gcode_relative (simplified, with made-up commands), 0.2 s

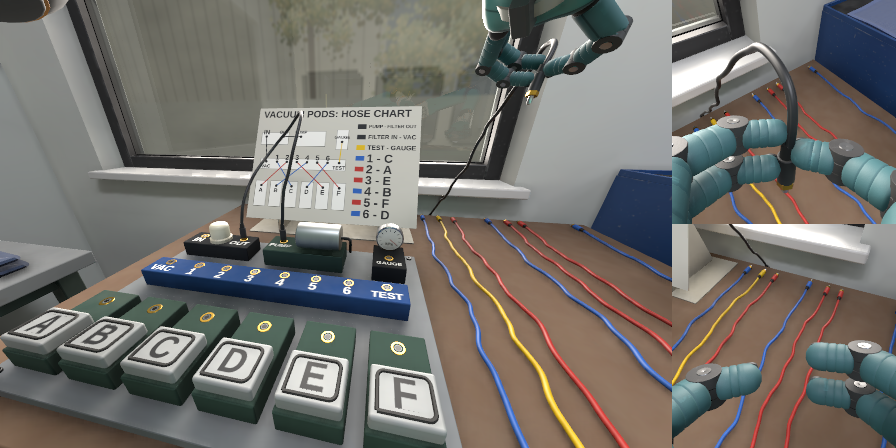R 441 -457 208, 84 21 -51, 26 -96 4, 25, tips 0 -22 129, 12 21 131, -12 21 130. L 529 -253 312, 57 -65 -51, -77 -64 -4, 3, tips 0 12 129, 12 -6 132, -12 -9 130. Base. Head 0 23. Camera 201 0 251, 92 0 -39, 0 -100 0

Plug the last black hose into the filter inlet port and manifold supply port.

T1 G91 G1 X-4.8 Y-5.2 Z-6.9 A0.4 B0.2 C1.3 S25.4
T2 G91 G1 X1.6 Y3.7 Z7.0 A0.9 B-0.9 C0.8 S0.0
